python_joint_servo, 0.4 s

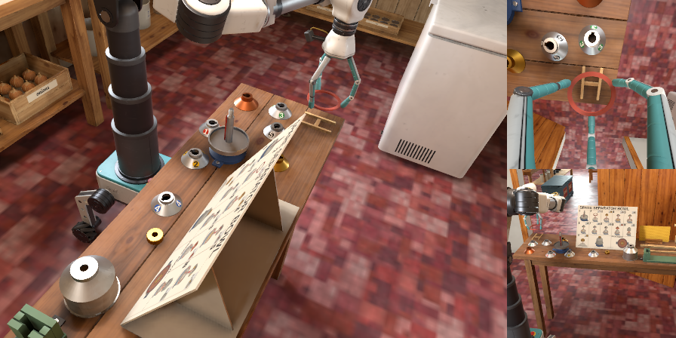R joints 70 9 -76 73 67 -94 -2, 647 33 91, 0 0 -100, 45 89 0, 93, tips 0 -53 199, 46 26 200, -46 27 200. Torso joints 467. Base. Camera 750 -942 715, -20 69 -70, 92 38 11
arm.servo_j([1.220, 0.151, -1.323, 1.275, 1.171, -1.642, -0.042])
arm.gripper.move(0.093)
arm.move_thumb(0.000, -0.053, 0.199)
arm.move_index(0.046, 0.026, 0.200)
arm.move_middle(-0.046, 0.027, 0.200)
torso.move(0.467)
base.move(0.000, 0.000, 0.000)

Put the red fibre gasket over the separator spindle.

arm.servo_j([1.335, 0.271, -1.269, 1.494, 1.314, -1.787, -0.167])
arm.gripper.move(0.078)
arm.move_thumb(0.000, -0.047, 0.200)
arm.move_index(0.039, 0.022, 0.199)
arm.move_middle(-0.038, 0.022, 0.200)
torso.move(0.466)
